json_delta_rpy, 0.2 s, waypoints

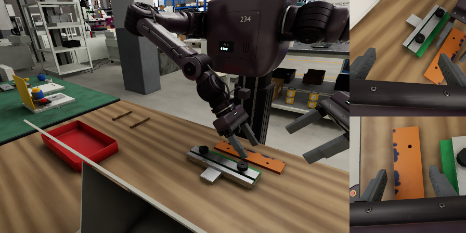R 380 185 882, 0 64 -77, 100 0 0, 67. L 447 315 989, 40 -66 -64, -86 -51 0, 100. Base. Camera 894 366 1240, -67 -60 -43, -65 76 -5

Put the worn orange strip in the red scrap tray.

{"right": {"position": {"x": 0.6, "y": 0.2, "z": -10.7}, "rotation": {"roll": 0.5, "pitch": -0.1, "yaw": -0.4}}, "left": {"position": {"x": 0.4, "y": -0.3, "z": -0.1}}}
